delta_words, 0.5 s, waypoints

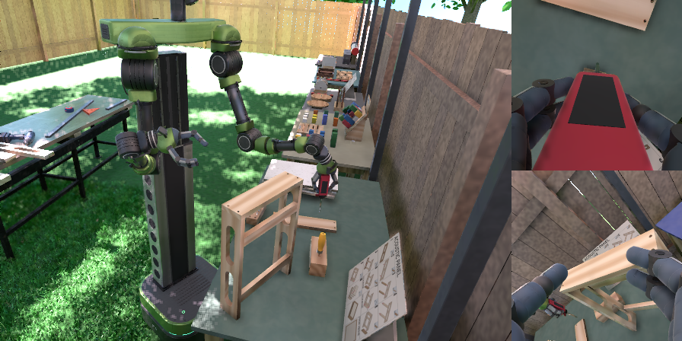R -161 471 1020, 93 20 -30, -36 60 -71, 54, tips 0 -36 145, 12 35 146, -12 35 146. L 361 790 1373, 0 100 0, 100 0 0, 35, tips 0 25 144, 12 -27 146, -12 -27 146. Base. Camera 1867, 3 46 89, 100 -6 0

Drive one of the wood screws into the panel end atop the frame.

R right 2 up 1 away 2 tipaway 0 open 1t500500500i500500500m500500500 L right 1 up 1 away 1 close 15t500461477i500536484m500536484 B487460521
